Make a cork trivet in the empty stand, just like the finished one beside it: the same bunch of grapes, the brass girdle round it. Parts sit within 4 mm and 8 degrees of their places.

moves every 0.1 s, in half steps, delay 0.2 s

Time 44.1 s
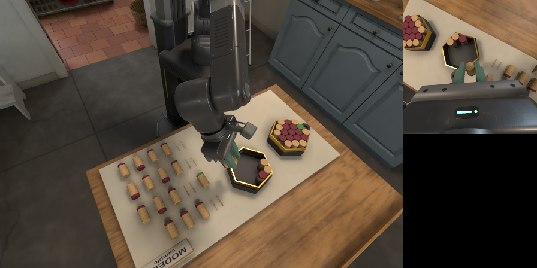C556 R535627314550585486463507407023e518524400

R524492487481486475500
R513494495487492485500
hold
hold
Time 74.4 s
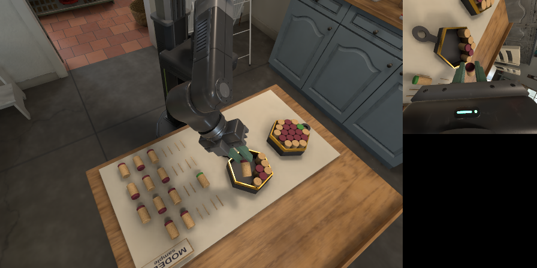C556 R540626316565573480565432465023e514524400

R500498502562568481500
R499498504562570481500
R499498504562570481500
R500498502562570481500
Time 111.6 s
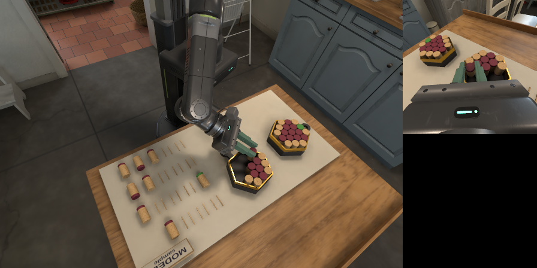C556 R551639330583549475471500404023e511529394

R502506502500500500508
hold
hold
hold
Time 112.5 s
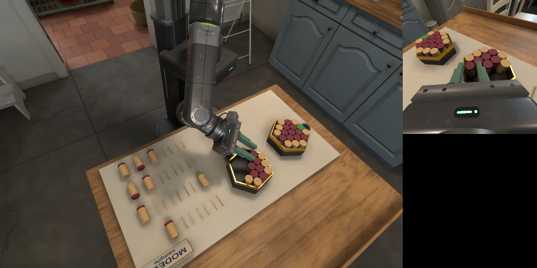C556 R551641330583549475471500404031e511531392

R463470475478492532500
R428484447478492532500
R414492435479490530500
R418496438480490532500
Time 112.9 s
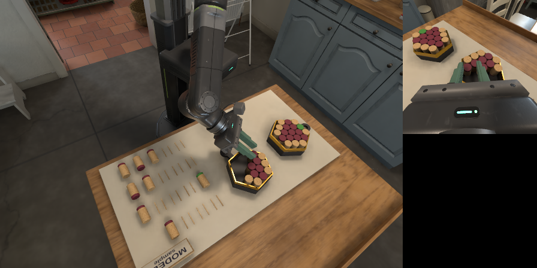C556 R546636325574560471477482404031e512525398

R416500436482490533500
R415504433482488533500
R411508432482488533500
R411510432484488533500
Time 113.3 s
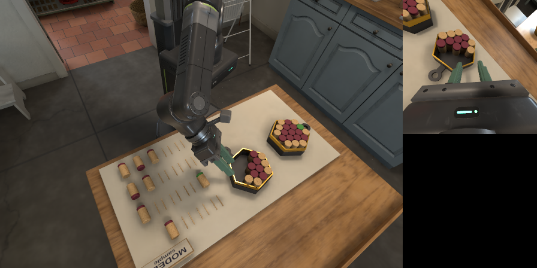C556 R525636308559573467494463407037e508528395

R411514432486486534500
R411518432486484534500
R414520435486484534500
R421520441488484534500
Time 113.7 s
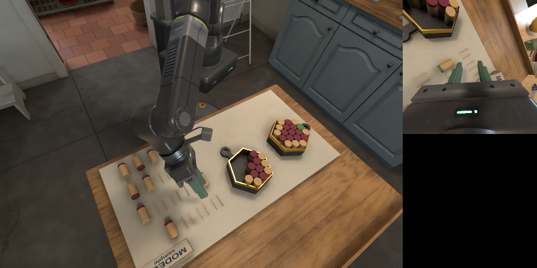C556 R505639293544582464515454412037e504536387

R433524450490484535500
R449526462490480535500
R474516480486458536500
R493504496480436534500
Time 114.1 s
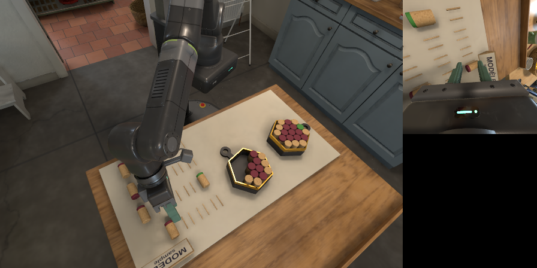C556 R491643282529588462535454418037e502545380

R500498502478424534500
R499498504478422534500
R502500502478422534500
R502500502478422534500
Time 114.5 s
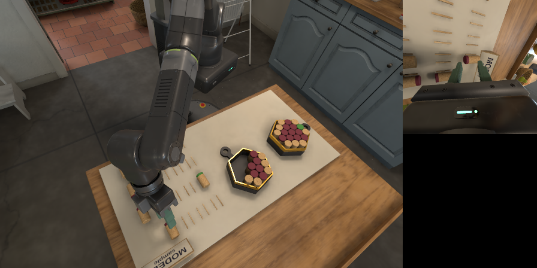C556 R489645281524589462579459454037e502546380

R502498502480422534500
R499498504480422534500
R500498502478422534500
R500498502481428530500
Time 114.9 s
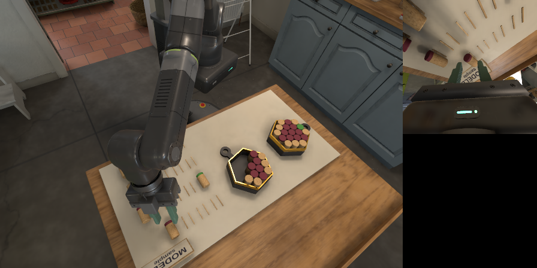C556 R489645281524589462597479513037e502546380

R502498502487456520500
R502498502496484507500
hold
hold
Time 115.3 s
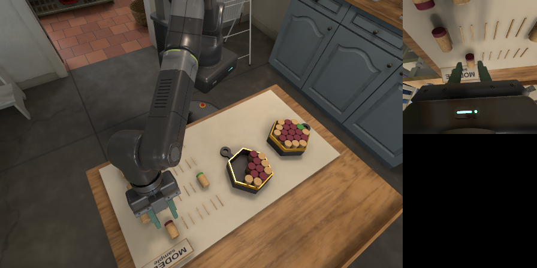C556 R489645281524589462584500554037e503546380

R500518502486502491500
R499538504475502484500
R497536505482502488500
R500522502
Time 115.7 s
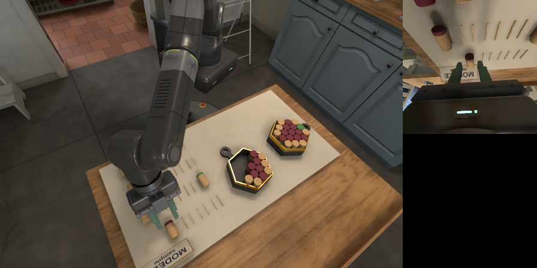C556 R489648281528585456585500553037e500546380

R502510502
hold
hold
R500498502500500500464
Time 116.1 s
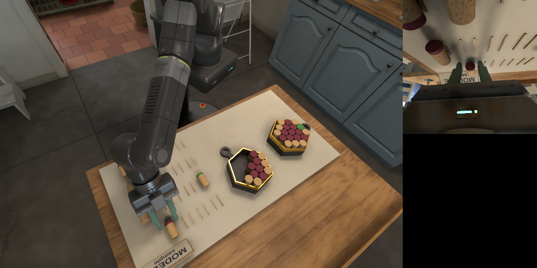C556 R489652281531582452585500553037e499547379

hold
hold
hold
hold
hold
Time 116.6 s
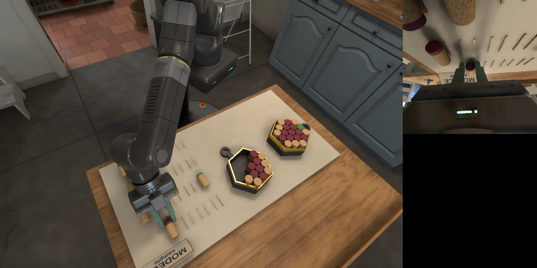C556 R489653281531582452585500553023e499547379

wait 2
R502474502507508489500
R505450507516516477500
R531442528519518471500
R560450551521518472500
